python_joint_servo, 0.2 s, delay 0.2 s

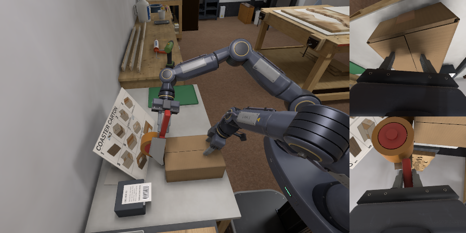R joints 24 52 30 59 12 67 -108, 639 -160 1082, 15 80 -58, -97 2 -23, 22. L joints -30 62 24 93 -77 45 82, 443 -168 939, 38 -14 -91, 34 94 0, 69. Torso joints 580. Base. Camera 610 321 1591, -3 -74 -68, -100 7 -3
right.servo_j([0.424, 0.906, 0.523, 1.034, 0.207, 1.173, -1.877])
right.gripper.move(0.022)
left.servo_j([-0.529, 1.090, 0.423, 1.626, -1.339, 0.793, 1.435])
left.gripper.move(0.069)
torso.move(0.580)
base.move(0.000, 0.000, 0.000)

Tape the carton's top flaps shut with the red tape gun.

right.servo_j([0.407, 0.888, 0.517, 1.006, 0.207, 1.227, -1.826])
right.gripper.move(0.001)
left.servo_j([-0.525, 1.098, 0.416, 1.626, -1.343, 0.787, 1.436])
